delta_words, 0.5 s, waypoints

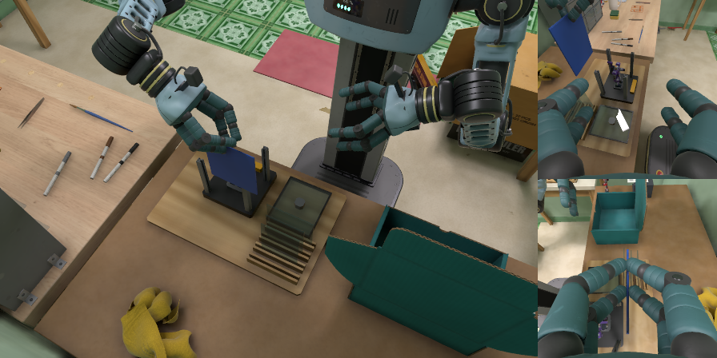R -89 557 439, 69 62 -37, -48 0 -88, 0, tips 18 -8 130, 19 5 130, -19 8 131, -19 -7 131. L 122 584 507, -85 47 23, 27 0 96, 83, tips 19 50 131, 19 -50 131, -19 -50 131, -19 50 131. Base. Camera 870, -3 84 54, 100 3 0

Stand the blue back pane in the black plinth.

R left 34 down 15 away 50 tipright 1t500503499i500496498m500494498r500506498 L right 0 tipaway 0 open 1t500500500i500499500m500499500r500501500 B500500500
